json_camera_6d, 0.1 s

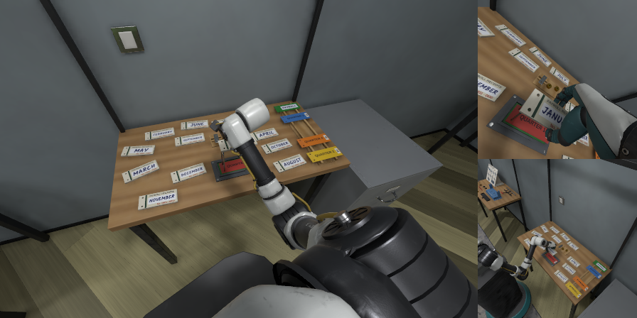R -5 -67 721, 1 63 78, -29 -74 61, 52, tips 15 12 124, 24 79 125, 7 79 125, -10 43 56, -22 42 51. Base. Head -34 49. Camera 662, 1 -64 -77
{"arm": {"position": [-0.005, -0.067, 0.721], "rotation": [-0.956, 0.235, -0.178, -0.294, -0.739, 0.606], "gripper": 0.052, "thumb": [0.015, 0.012, 0.124], "index": [0.024, 0.079, 0.125], "middle": [0.007, 0.079, 0.125], "ring": [-0.010, 0.043, 0.056], "little": [-0.022, 0.042, 0.051]}, "base": [0.000, 0.000, 0.000], "head": [-0.598, 0.849]}

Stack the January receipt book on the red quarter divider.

{"arm": {"position": [-0.011, -0.063, 0.723], "rotation": [-0.955, 0.240, -0.174, -0.296, -0.737, 0.608], "gripper": 0.037, "thumb": [0.016, 0.025, 0.123], "index": [0.023, 0.073, 0.124], "middle": [0.006, 0.073, 0.124], "ring": [-0.010, 0.043, 0.056], "little": [-0.022, 0.042, 0.050]}, "base": [0.000, 0.000, 0.000], "head": [-0.597, 0.849]}
